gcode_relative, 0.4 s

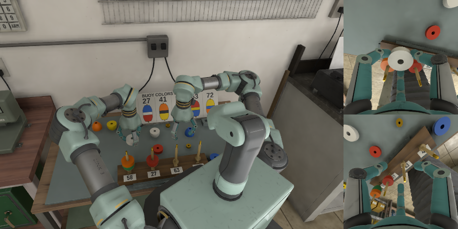R 412 -185 222, 0 1 -100, -99 17 0, 67, tips 0 -42 147, 36 21 146, -35 21 147. L 530 -1 184, 0 0 -100, 32 -95 0, 48, tips 0 32 146, 28 -16 146, -27 -16 146. Base. Camera -112 277 890, 61 -48 -63, -59 -80 3

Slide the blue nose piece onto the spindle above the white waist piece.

T1 G91 G1 X43.3 Y-63.3 Z-46.7 A-0.2 B0.1 C0.0 S67.1
T2 G91 G1 X-68.9 Y-29.1 Z35.3 A0.0 B0.0 C0.0 S32.6
T2 M100 (thumb) 0.0 1.5 0.8
T2 M100 (middle) -0.6 -1.3 0.5
